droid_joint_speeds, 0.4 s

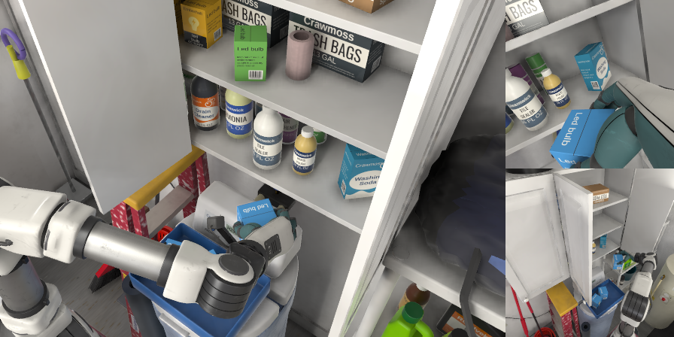R joints 95 -5 24 109 66 73 -32, 618 -381 1299, 50 61 -61, 78 -63 1, 61, tips 15 7 124, 21 83 125, 4 83 126, -13 83 122. Camera 168 -639 1991, 59 36 -73, 53 -85 1

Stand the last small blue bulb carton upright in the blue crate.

[-0.05, 0.06, -0.13, 0.48, -0.02, 0.15, -0.69, 0.52, 0.000, 0.000, 0.000, 0.000, 0.000, 0.000, 0.000, 0.000, 0.000, 0.000, 0.000, 0.000]
